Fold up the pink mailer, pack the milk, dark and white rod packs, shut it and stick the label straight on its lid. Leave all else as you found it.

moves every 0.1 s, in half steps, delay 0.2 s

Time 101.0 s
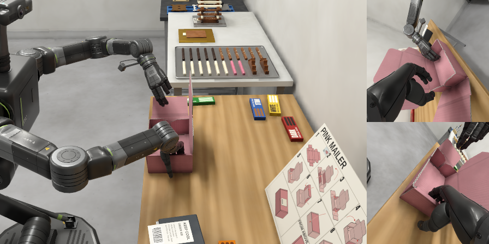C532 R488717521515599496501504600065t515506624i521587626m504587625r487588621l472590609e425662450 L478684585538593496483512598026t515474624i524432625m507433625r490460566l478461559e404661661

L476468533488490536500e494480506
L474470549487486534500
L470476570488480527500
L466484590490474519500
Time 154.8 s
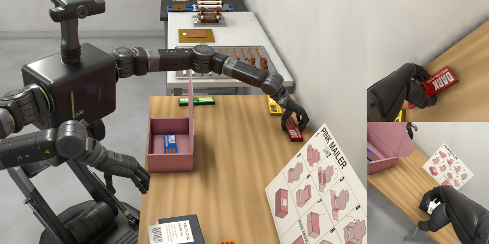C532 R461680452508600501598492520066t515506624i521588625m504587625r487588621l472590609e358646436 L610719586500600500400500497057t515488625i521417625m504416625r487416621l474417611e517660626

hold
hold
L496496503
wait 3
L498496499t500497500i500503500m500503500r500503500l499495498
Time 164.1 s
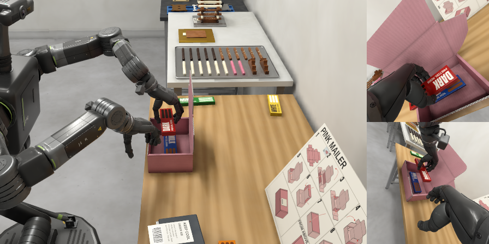C532 R465680499506600506561492579066t515506624i521588625m504587625r487588621l472590609e397646420 L485694549500600500400500495044t515483625i521424625m504425625r488425621l472409609e428644622

L504550502
L501538503
L499530502
L499526502
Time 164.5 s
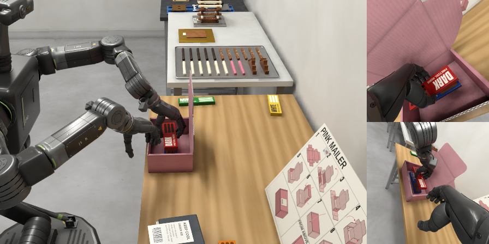C532 R465680499506600506561492579066t515506624i521588625m504587625r487588621l472590609e397646420 L486705549500600500400500495044t515483625i521424625m504425625r488425621l472409609e428650621

L499528502
L501528503
L501524503
L499516502
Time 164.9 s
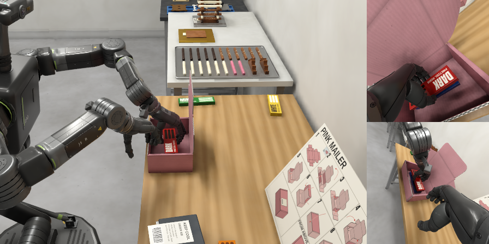C532 R465680499506600506561492579066t515506624i521588625m504587625r487588621l472590609e397646420 L486711549500600500400500495044t515483625i521424625m504425625r488425621l472409609e429653620

hold
Lt501491498i501505499
hold
hold
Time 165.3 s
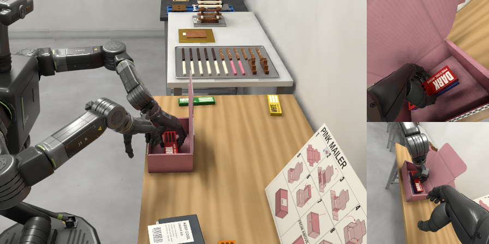C532 R465680499506600506561492579066t515506624i521588625m504587625r487588621l472590609e397646420 L487713549500600500400500494044t515483624i522425625m503425625r488425621l472409609e429655620

Lt500495500i500503500m500501500r500501500
Lt500500501i499500500m500500501r499500500
Lt500501500i499499500m500499500r500499500l500499500
Lt500501500i500498500m500498500r500498500l500498499
Lt500502500i500498500m500497499r501497500l500497499
Lt500503500i500497500m500497500r500497500l500496499
Lt500506500i500494500m500494500r500493500l499494498
Lt500504500l500497499
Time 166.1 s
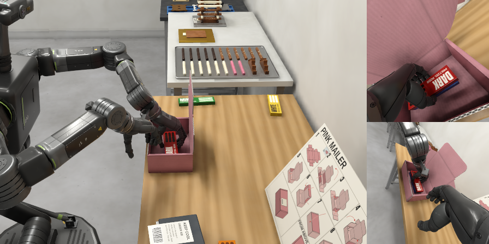C532 R465680499506600506561492579066t515506624i521588625m504587625r487588621l472590609e397646420 L487714549500600500400500495049t515486624i521422625m503422625r488423621l473409608e429655620

Lr500495500l500499500
Ll500502501
L498486504m501499500l500503501
L498466504l500503501
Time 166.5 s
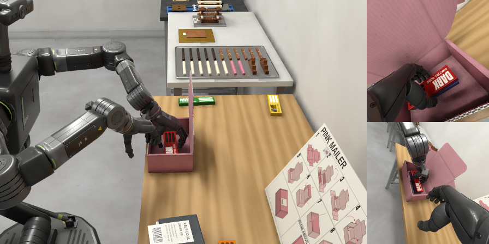C532 R465680499506600506561492579066t515506624i521588625m504587625r487588621l472590609e397646420 L487714549500600500400500495059t515490624i521417625m503417626r488416621l472406607e429655620

L495442502l500504501e500466500
L488424501l500504501e498452499
L484412501
L484404501l500503500
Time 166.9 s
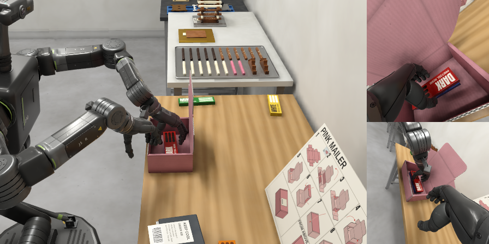C532 R465680499506600506561492579066t515506624i521588625m504587625r487588621l472590609e397646420 L486707549500600500400500495059t515490624i521416625m504416626r488416621l472410609e428649621

L486424527500498500500l500502500
L493458569500494500500
L497490607501492503500
L501500623499492502500e464502590
